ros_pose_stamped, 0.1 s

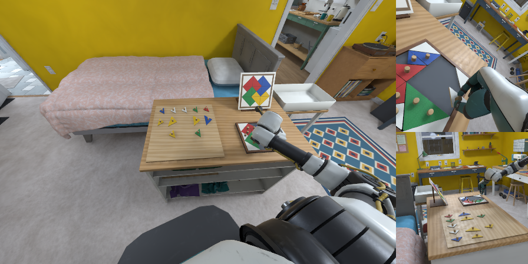R 342 -565 73, 7 -1 -100, -16 -99 0, 2, tips 15 34 124, 16 57 126, 7 44 72, -10 40 64, -21 40 58. Base. Camera 98 -38 636, 59 -27 -76, -39 -92 2
pose: {position: {x: 0.3425, y: -0.5654, z: 0.0734}, orientation: {x: 0.996, y: -0.079, z: 0.036, w: 0.002}}
gripper: {position: 0.0021}
thumb: {thumb_x: 0.0150, thumb_y: 0.0335, thumb_z: 0.1242}
index: {index_x: 0.0158, index_y: 0.0574, index_z: 0.1258}
middle: {middle_x: 0.0066, middle_y: 0.0438, middle_z: 0.0716}
ring: {ring_x: -0.0103, ring_y: 0.0402, ring_z: 0.0638}
little: {little_x: -0.0213, little_y: 0.0397, little_z: 0.0578}
base: {forward: 0.0000, left: 0.0000, turn_left: 0.000}

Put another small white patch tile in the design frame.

pose: {position: {x: 0.3384, y: -0.5706, z: 0.0740}, orientation: {x: 0.996, y: -0.084, z: 0.032, w: 0.002}}
gripper: {position: 0.0000}
thumb: {thumb_x: 0.0158, thumb_y: 0.0361, thumb_z: 0.1239}
index: {index_x: 0.0161, index_y: 0.0545, index_z: 0.1249}
middle: {middle_x: 0.0066, middle_y: 0.0437, middle_z: 0.0718}
ring: {ring_x: -0.0100, ring_y: 0.0403, ring_z: 0.0641}
little: {little_x: -0.0209, little_y: 0.0397, little_z: 0.0583}
base: {forward: 0.0001, left: 0.0000, turn_left: 0.000}
